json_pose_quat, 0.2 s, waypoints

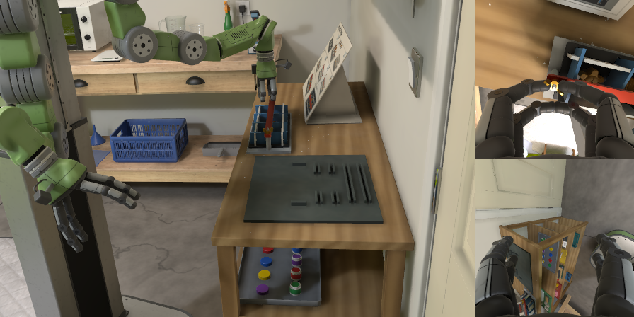R 335 -312 129, 56 22 -80, -73 -32 -60, 126, tips 18 -74 147, 18 74 147, -18 74 147, -18 -74 147. L 325 628 62, 0 0 -100, 48 -88 0, 9, tips 18 11 130, 18 -14 130, -18 -5 130, -18 6 130. Base. Camera 937 -977 640, -38 82 -42, 92 39 -6
{"right": {"position": [0.335, -0.312, 0.129], "rotation": [0.258, -0.792, 0.522, -0.184], "gripper": 0.126, "thumb": [0.018, -0.074, 0.147], "index": [0.018, 0.074, 0.147], "middle": [-0.018, 0.074, 0.147], "ring": [-0.018, -0.074, 0.147]}, "left": {"position": [0.325, 0.628, 0.062], "rotation": [0.002, -0.969, -0.248, 0.000], "gripper": 0.009, "thumb": [0.018, 0.011, 0.130], "index": [0.018, -0.014, 0.130], "middle": [-0.018, -0.005, 0.130], "ring": [-0.018, 0.006, 0.130]}, "base": [0.000, 0.000, 0.000]}

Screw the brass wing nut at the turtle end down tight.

{"right": {"rotation": [0.257, -0.793, 0.521, -0.184]}, "left": {"position": [0.324, 0.633, 0.062], "rotation": [0.000, -0.990, -0.141, 0.001], "gripper": 0.000, "thumb": [0.018, 0.002, 0.124], "index": [0.018, 0.000, 0.123], "middle": [-0.018, 0.008, 0.120], "ring": [-0.018, -0.009, 0.120]}, "base": [0.001, -0.001, 0.000]}
